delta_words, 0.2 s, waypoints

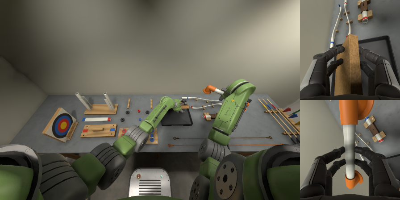R 512 514 447, 43 74 52, -47 67 -57, 18, tips 18 -17 146, 18 17 145, -18 17 145, -18 -17 146. L 273 713 491, 66 68 34, 1 44 -90, 28, tips 18 23 146, 18 -21 146, -18 -25 147, -18 19 146. Base. Head 0 52. Camera 845, 0 78 62, 100 0 0

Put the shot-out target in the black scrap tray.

R up 1 close 15t500537477i500450459m500450459r500550464 L down 30 near 19 tipaway 0 open 26t500517499i500484500m500484499r500518500 B500500500
